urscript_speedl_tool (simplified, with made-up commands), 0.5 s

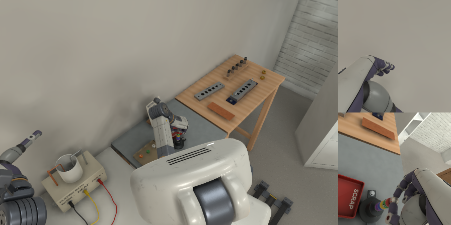R 50 986 798, 0 100 -1, 95 0 32, 3, tips 18 33 106, 18 59 108, 6 44 68, -10 40 60, -21 40 54. L -387 477 386, 3 3 100, 99 16 -3, 96, tips 15 12 123, 21 -106 124, 4 -106 125, -13 -107 122, -28 -104 102. Base. Camera 1098, 0 73 69, 100 0 0

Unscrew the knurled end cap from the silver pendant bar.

right: speedl(in_tool([0.005, 0.003, -0.002, -0.01, -0.01, -1.95]), a=5)
right: rq_move(255)
right: set_thumb([-0.001, 0.004, -0.001])
right: set_index([0.000, 0.000, 0.000])
right: set_middle([0.000, 0.000, -0.006])
right: set_ring([0.000, 0.002, -0.002])
right: set_little([-0.002, 0.001, -0.006])
left: speedl(in_tool([0.000, 0.000, 0.000, 0.00, 0.00, 0.00]), a=5)
left: rq_move(0)
left: set_thumb([0.000, 0.000, 0.000])
left: set_index([0.000, 0.000, 0.000])
left: set_middle([0.000, 0.000, 0.000])
left: set_ring([0.000, 0.000, 0.000])
left: set_little([0.000, 0.000, 0.000])
set_base([0.000, 0.000, 0.000])
